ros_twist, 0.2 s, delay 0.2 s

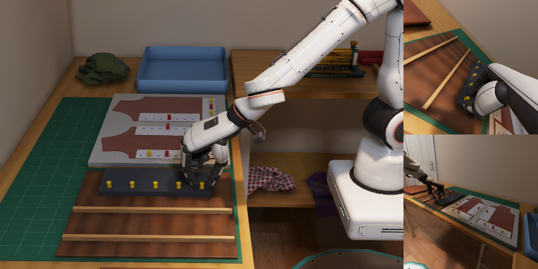R 560 105 45, 4 -13 -99, 100 0 4, 6, tips 21 47 177, 22 86 178, 9 62 106, -14 57 94, -30 56 85. Base. Camera 562 1293 785, 0 -89 -46, -100 0 1

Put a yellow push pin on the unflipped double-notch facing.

twist: {linear: {x: 0.000, y: 0.000, z: 0.000}, angular: {x: 0.00, y: 0.00, z: 0.00}}
gripper: {position: 0.000}
thumb: {thumb_x: 0.000, thumb_y: -0.008, thumb_z: 0.003}
index: {index_x: 0.000, index_y: 0.000, index_z: 0.000}
middle: {middle_x: 0.000, middle_y: 0.000, middle_z: 0.000}
ring: {ring_x: 0.000, ring_y: 0.000, ring_z: 0.000}
little: {little_x: 0.000, little_y: 0.000, little_z: 0.000}
cmd_vel: {linear: {x: 0.000, y: 0.000}, angular: {z: 0.00}}
